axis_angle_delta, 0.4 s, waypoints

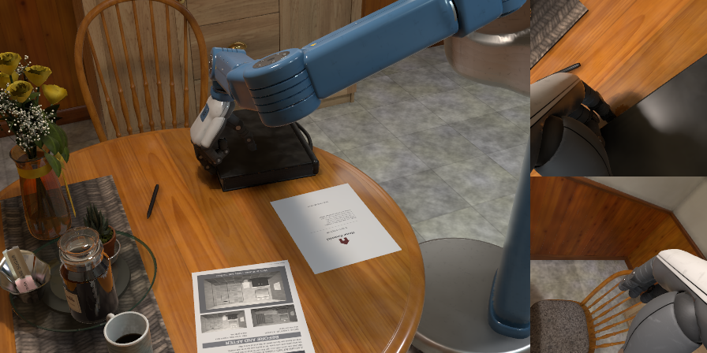R 861 -10 500, 0 0 -100, 100 0 0, 136, tips 21 -15 175, 30 148 177, 6 149 178, -18 150 173, -40 147 146. L 651 278 52, -35 -27 -90, -71 -55 44, 68, tips 22 -6 177, 21 -127 178, 9 -62 105, -14 -57 94, -30 -55 85. Camera -16 1580 1022, 33 -75 -58, -92 -39 -2

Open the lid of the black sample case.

right position: 0.0 0.0 0.0; rotation: 0.73 -0.68 -0.03 0.1
left position: -0.2 -0.2 2.4; rotation: 0.46 -0.72 0.53 0.1; gripper: 6.7; thumb: 0.0 0.0 0.0; index: 0.0 0.0 0.0; middle: 0.0 0.0 -0.1; ring: -0.1 0.0 0.0; little: 0.1 0.1 0.0
